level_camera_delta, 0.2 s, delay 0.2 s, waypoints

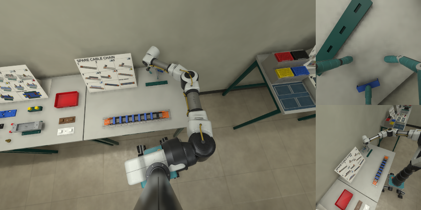R -17 1078 723, 6 100 7, -28 -5 96, 82, tips 0 -46 199, 41 24 199, -42 24 200. Base. Camera 1096, 0 93 36, 100 0 0

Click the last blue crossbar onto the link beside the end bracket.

R495499494499499500496t500500500i500500500m505497500 B500499500
